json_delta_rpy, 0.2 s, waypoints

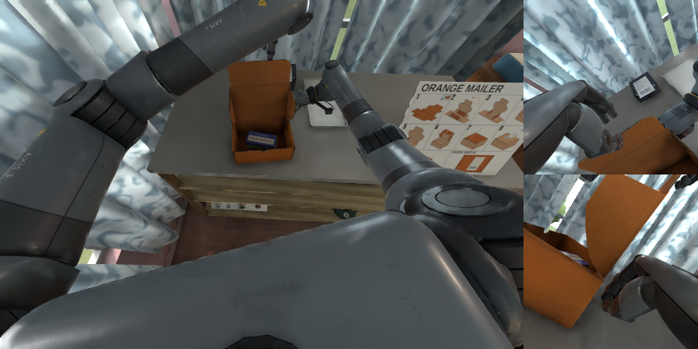R 625 -214 830, 0 58 -81, 14 80 58, 0, tips 17 40 123, 24 52 125, 6 50 124, -13 51 121. L 611 -162 1100, 9 -1 -100, -98 16 -9, 29, tips 16 -24 123, 26 -69 125, 6 -70 125, -15 -70 121. Base. Head -14 62. Camera 113 -16 1354, 46 -11 -88, -24 -97 0

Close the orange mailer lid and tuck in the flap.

{"right": {"position": {"x": 0.7, "y": 0.0, "z": 0.6}, "rotation": {"roll": 0.7, "pitch": -1.1, "yaw": 1.0}, "thumb": {"thumb_x": 0.8, "thumb_y": 2.9, "thumb_z": -0.9}, "index": {"index_x": 0.0, "index_y": -2.4, "index_z": -0.9}, "middle": {"middle_x": 0.0, "middle_y": -1.3, "middle_z": -0.3}, "ring": {"ring_x": 0.4, "ring_y": 0.5, "ring_z": 0.0}}, "left": {"position": {"x": -0.3, "y": -0.2, "z": 0.1}, "thumb": {"thumb_x": 0.1, "thumb_y": 0.2, "thumb_z": 0.0}, "index": {"index_x": 0.1, "index_y": -0.1, "index_z": 0.8}, "middle": {"middle_x": 0.0, "middle_y": 0.7, "middle_z": -0.1}, "ring": {"ring_x": 0.1, "ring_y": -0.1, "ring_z": 0.0}}}
